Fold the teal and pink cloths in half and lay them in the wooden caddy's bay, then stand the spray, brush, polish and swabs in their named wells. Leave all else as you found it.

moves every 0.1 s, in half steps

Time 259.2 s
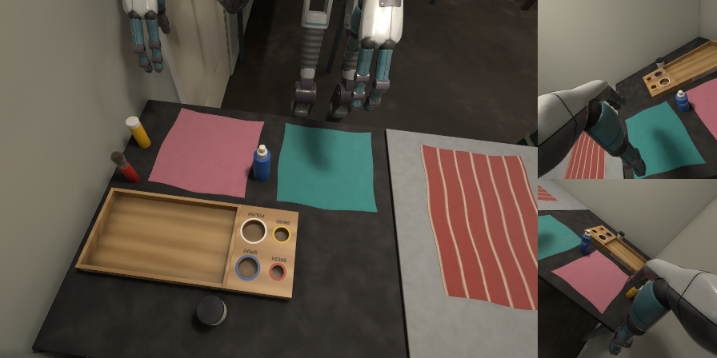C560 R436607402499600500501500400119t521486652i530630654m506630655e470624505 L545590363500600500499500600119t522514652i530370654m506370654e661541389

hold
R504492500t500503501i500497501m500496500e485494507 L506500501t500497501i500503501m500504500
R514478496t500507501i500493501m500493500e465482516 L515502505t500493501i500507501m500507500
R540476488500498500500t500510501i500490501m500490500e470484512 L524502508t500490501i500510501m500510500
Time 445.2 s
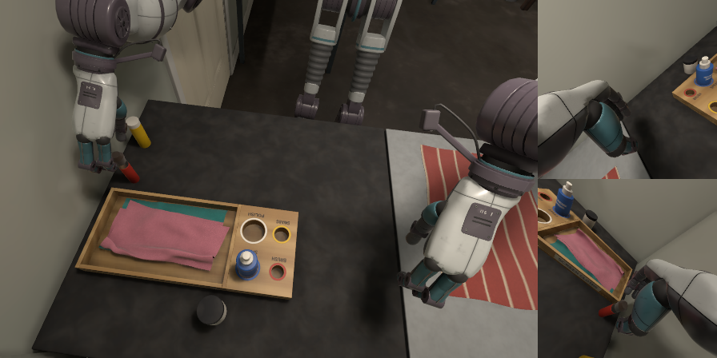C560 R420623335478598502490500401053t521521653i530595654m506596655e443604467 L563611279500600500532500595050t521477653i530407654m506407654e674548357

R500560500t500504500i500496500m500494500
R500558500i500496500m500494500
R500552500t500504500i500496500m500494500
R500540500t500504500i500496501m500494500
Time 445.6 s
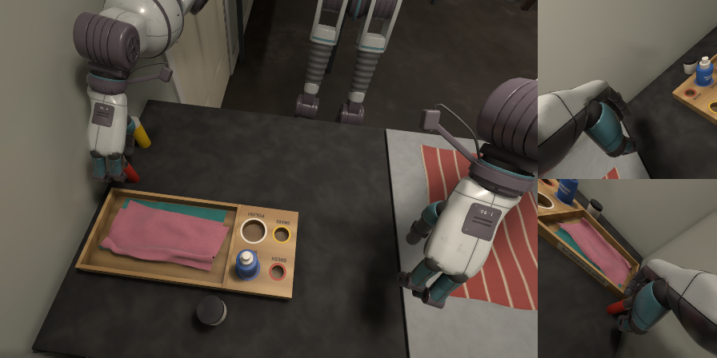C560 R420635335478598502490500401043t522525653i530590654m506588655e446607470 L563610279500600500532500595050t521477653i530407654m506407654e674548357

R500524500t500504500i500496501m500494500
Rt500504500i500495500m500494500
Rt500504500i500493500m500494500
Rt500505500i500493500m500494500
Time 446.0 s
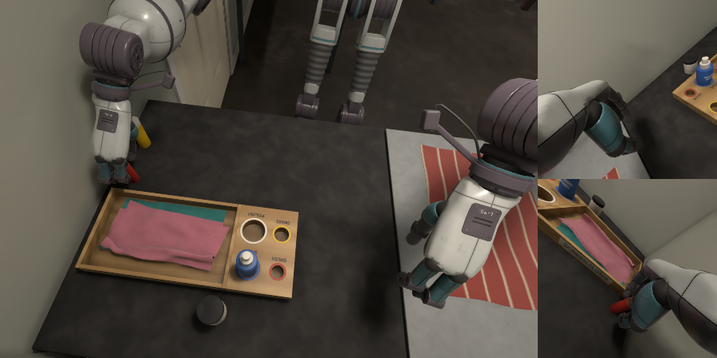C560 R420638335478598502490500401032t522530653i530584655m506581655e447607470 L563610279500600500532500595050t521477653i530407654m506407654e674548357

Rt500505500i500494500m500494500
Rt500505500i500493500m500494500
Rt500505500i500493500m500494500
Rt499505500i500493500m500494500
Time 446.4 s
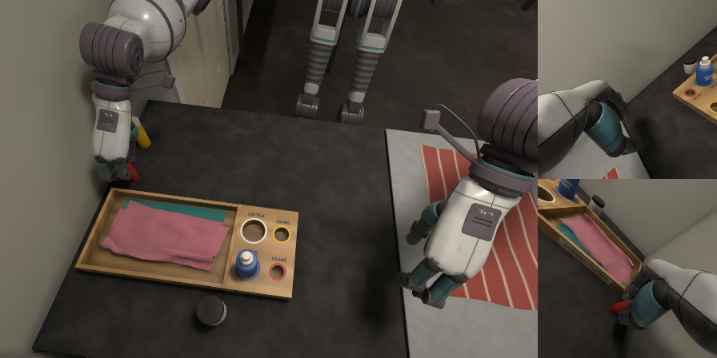C560 R420638335478598502490500401019t522536654i530576655m506573655e446607470 L563611279500600500532500595050t521477653i530407654m506407654e674548357

Rt500500499i500498499m500494499
Rt500500499m500497499
Rt501509498i500493498
Rt501516496i500489497m500498498
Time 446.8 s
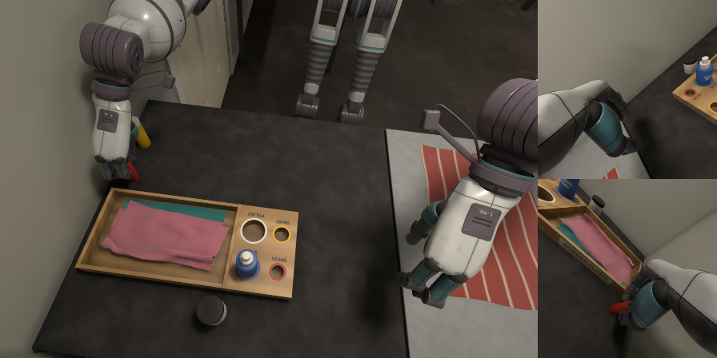C560 R420638335478598502490500401017t522535653i530574655m506570655e446607470 L563611279500600500532500595050t521477653i530407654m506407654e674548357

Rt501516497
Rt501514497i499490497m500496498
R500496500
R500480500t502514497i499489497
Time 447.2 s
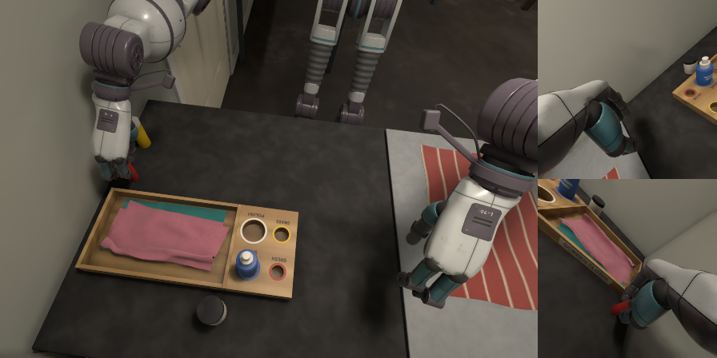C560 R420638335478598502490500401014t521537653i530574655m506570654e446607470 L563611279500600500532500595050t521477653i530407654m506407654e674548357

R500460500
R500430500t502514496
R500406500t502515496i499488496
R501390497t502516496m500495498
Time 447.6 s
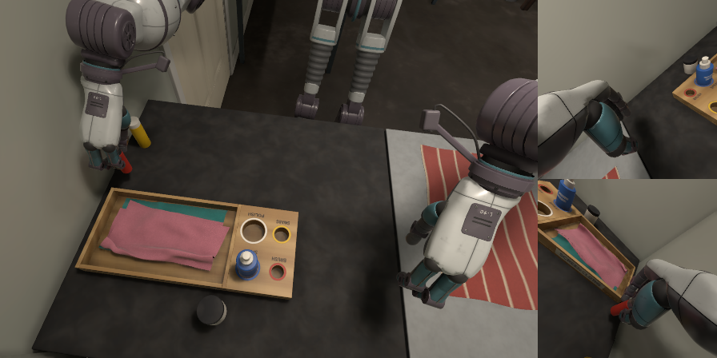C560 R420625335478597502490500400014t521538653i530574656m506570654e443604468 L563610279500600500532500595050t521477653i530407654m506407654e674548357

R507390496t503517495i499487495e479474464
R527400483502498499500t503518495i499486495m501494498
R552416466502496499500
R575446450500492500500
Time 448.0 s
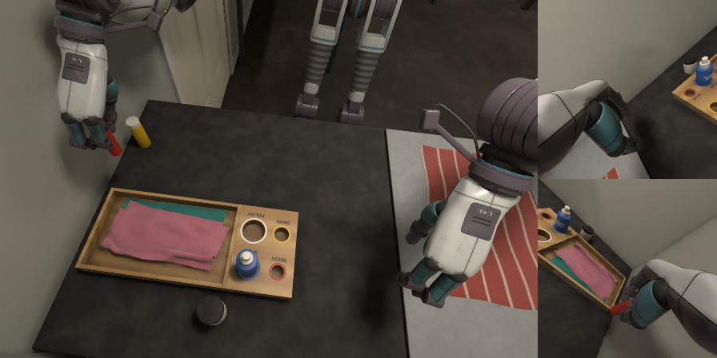C560 R425604332478598502491500400014t521538653i530574655m506570655e440599459 L562610279500600500532500595050t521477653i530407654m506407654e674548357

R588472441500488500500
R594492439500488500500
R596496438500490500500
R597500440500490500500
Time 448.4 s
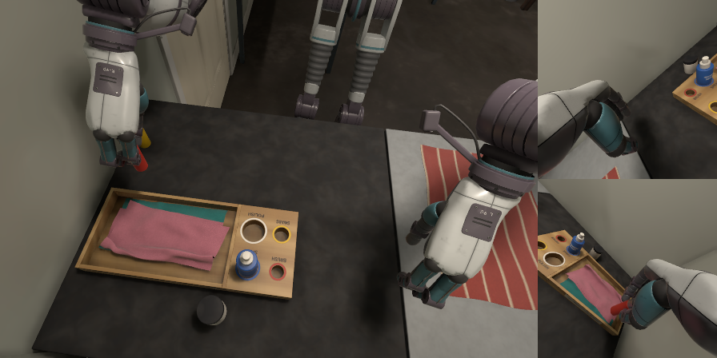C560 R444601320478597500499500400014t521538653i530574655m506570655e446600445 L563611279500600500532500595050t521477653i530407654m506407654e674548357

R596500438500488500500
R596498438500488500500
R596498438499488498500
R597498440497488499500
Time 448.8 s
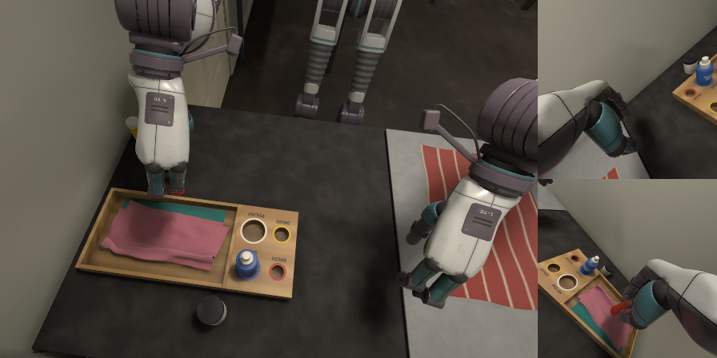C560 R464601307478597499507500400014t521538653i530574655m506570655e455600431 L563610279500600500532500595050t521477653i530407654m506407654e674548357

R597500440498490501500
R596500438500490500500
R596500438499488498500
R596498438499488498500
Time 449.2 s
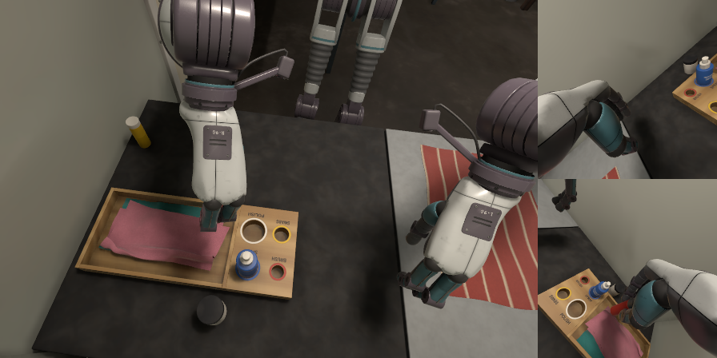C560 R484601294478597497515501401014t521538653i530574655m506570655e465599418 L563610279500600500532500595050t521477653i530407654m506407654e674548357

R597500440497488499500
R590504444498488501500
R580514451498488501500
R562526460499492498500
